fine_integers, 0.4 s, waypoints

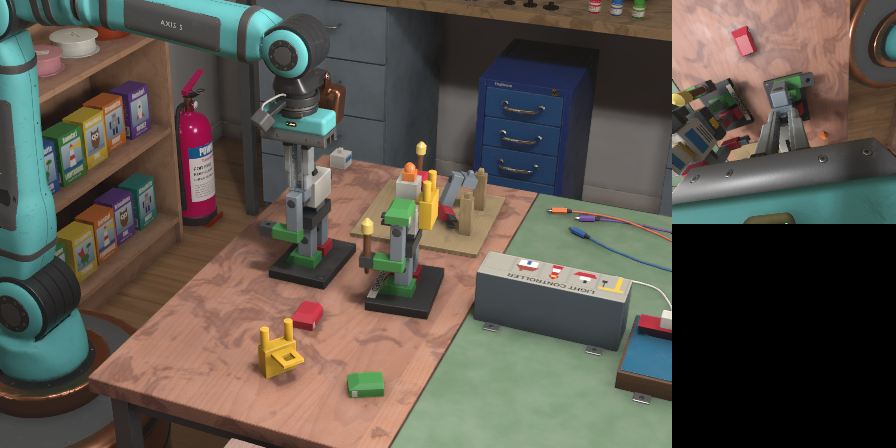R 586 -244 182, 1 0 -100, -90 43 -1, 14. Camera 606 -1789 937, 2 88 -48, 100 -3 0
58649,-24426,18233,-16735,26503,-84,1366

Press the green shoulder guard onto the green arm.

59580,-26967,19733,-16699,26467,-141,5367
